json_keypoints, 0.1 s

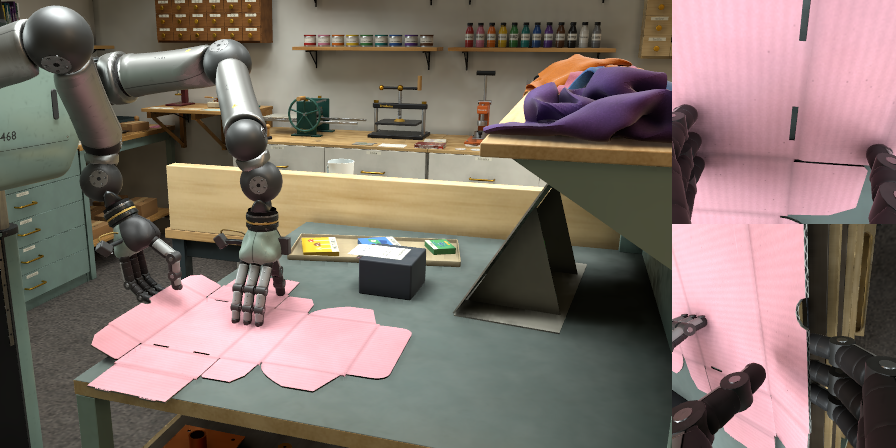R 426 8 894, 53 5 -84, -84 -9 -54, 31, tips 0 -24 145, 23 25 147, 0 24 147, -23 24 147. L 599 79 867, 0 -1 -100, -10 100 -1, 126, tips 0 77 144, 23 -75 146, 0 -74 146, -23 -74 146. Base. Camera 1223 -973 1352, -40 88 -26, 91 41 0
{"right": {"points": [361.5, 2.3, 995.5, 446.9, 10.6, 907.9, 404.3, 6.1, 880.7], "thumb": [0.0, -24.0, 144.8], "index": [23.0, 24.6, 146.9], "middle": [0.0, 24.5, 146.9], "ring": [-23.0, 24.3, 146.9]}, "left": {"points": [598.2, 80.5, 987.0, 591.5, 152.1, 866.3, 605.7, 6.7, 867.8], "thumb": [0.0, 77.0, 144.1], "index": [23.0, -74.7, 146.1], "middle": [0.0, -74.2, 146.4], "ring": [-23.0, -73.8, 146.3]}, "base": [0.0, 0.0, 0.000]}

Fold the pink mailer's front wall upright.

{"right": {"points": [375.4, -0.6, 1019.6, 465.6, 8.0, 937.3, 426.7, 3.9, 908.5], "thumb": [0.0, -23.7, 145.0], "index": [23.0, 22.3, 146.4], "middle": [0.0, 22.3, 146.4], "ring": [-23.0, 22.3, 146.4]}, "left": {"points": [597.2, 79.1, 971.9, 590.7, 148.8, 852.3, 604.3, 11.2, 851.4], "thumb": [0.0, 72.4, 146.0], "index": [23.0, -73.1, 146.8], "middle": [0.0, -74.0, 146.6], "ring": [-23.0, -73.0, 146.5]}, "base": [0.0, -0.1, 0.000]}
